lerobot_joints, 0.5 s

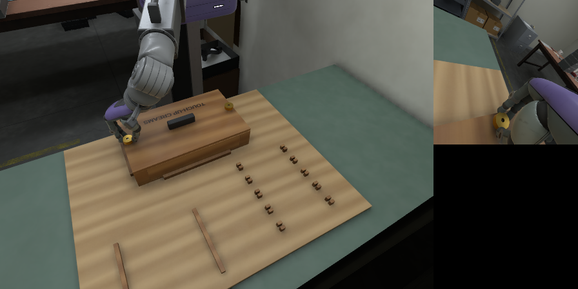R joints 26 80 138 -35 -94 111, 527 -358 896, -1 0 -100, -71 -70 0, 17, tips 10 32 121, 24 64 123, 6 63 123, -8 28 67, -17 30 58. Torso joints 700. Base. Camera 1038 -351 1384, -59 30 -75, 46 89 0
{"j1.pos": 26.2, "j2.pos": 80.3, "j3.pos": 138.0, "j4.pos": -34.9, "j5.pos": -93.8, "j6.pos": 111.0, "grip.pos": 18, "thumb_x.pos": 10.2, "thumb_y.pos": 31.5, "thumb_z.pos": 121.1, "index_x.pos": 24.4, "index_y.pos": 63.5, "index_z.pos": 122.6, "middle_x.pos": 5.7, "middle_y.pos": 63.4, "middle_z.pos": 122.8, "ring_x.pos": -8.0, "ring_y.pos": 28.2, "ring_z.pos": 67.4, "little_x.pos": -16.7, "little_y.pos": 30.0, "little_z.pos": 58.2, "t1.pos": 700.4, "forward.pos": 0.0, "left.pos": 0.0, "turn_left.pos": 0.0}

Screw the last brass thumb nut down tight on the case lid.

{"j1.pos": 28.3, "j2.pos": 81.1, "j3.pos": 185.0, "j4.pos": -26.6, "j5.pos": -107.0, "j6.pos": 132.3, "grip.pos": 1, "thumb_x.pos": 22.8, "thumb_y.pos": 59.1, "thumb_z.pos": 109.1, "index_x.pos": 21.8, "index_y.pos": 49.5, "index_z.pos": 118.7, "middle_x.pos": 5.2, "middle_y.pos": 48.9, "middle_z.pos": 116.4, "ring_x.pos": -8.0, "ring_y.pos": 28.4, "ring_z.pos": 63.2, "little_x.pos": -16.5, "little_y.pos": 30.6, "little_z.pos": 57.6, "t1.pos": 700.4, "forward.pos": 0.0, "left.pos": 0.0, "turn_left.pos": 0.0}
